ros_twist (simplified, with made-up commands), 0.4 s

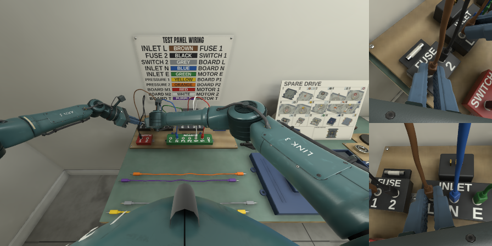R 603 146 63, 69 21 -70, 29 -96 0, 10. L 608 251 62, 36 -61 -71, -86 -51 -1, 10. Base. Head 0 43. Camera 111 0 517, 73 0 -68, 0 -100 0

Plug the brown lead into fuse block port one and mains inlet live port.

right_twist: {linear: {x: -0.001, y: -0.001, z: -0.002}, angular: {x: 0.00, y: 0.00, z: 0.00}}
right_gripper: {position: 0.000}
left_twist: {linear: {x: 0.000, y: -0.001, z: -0.002}, angular: {x: 0.01, y: 0.01, z: 0.00}}
left_gripper: {position: 0.000}
cmd_vel: {linear: {x: 0.000, y: 0.000}, angular: {z: 0.000}}
head: {pan: 0.00, tilt: 0.00}
